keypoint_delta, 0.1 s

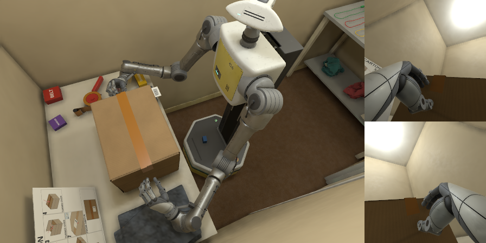R -315 916 681, 38 -3 -92, -63 -74 -23, 39, tips 14 23 134, 25 78 136, 7 79 135, -11 80 132. L -114 916 217, -42 -3 91, 60 74 30, 40, tips 14 -23 134, 25 -78 136, 6 -79 135, -11 -80 132. Base. Camera 1886, 2 87 49, 100 -2 0

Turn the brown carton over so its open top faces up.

R498501500498496499504503501t500500500i500500500m500500499r500500500 L500500501497497500502503502t500500500i500500500m500500501r500500500 B500500500
